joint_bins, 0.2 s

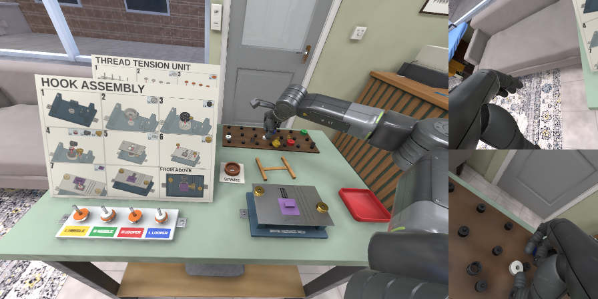R joints 127 72 -119 93 -113 65 -121, 555 -494 29, 0 0 -100, 85 -53 0, 16, tips 17 25 106, 17 69 108, 6 43 74, -10 40 66, -22 39 59. L joints 132 68 -67 100 92 -109 32, 419 369 312, 0 0 -100, -100 0 0, 96, tips 15 12 123, 21 -106 124, 4 -106 125, -13 -107 122, -28 -104 102. Torso joints 183. Base. Head -29 32. Camera 153 -44 414, 65 -41 -64, -48 -88 8

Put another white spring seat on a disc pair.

123 129 127 129 124 123 131 42 128 128 128 128 128 128 128 128 128 128 128 128 128 128 128 128 128 128 128 128 128 128 255 128 128 128 128 128 128 128 128 128 128 128 128 128 128 128 128 128 128 128 128 128
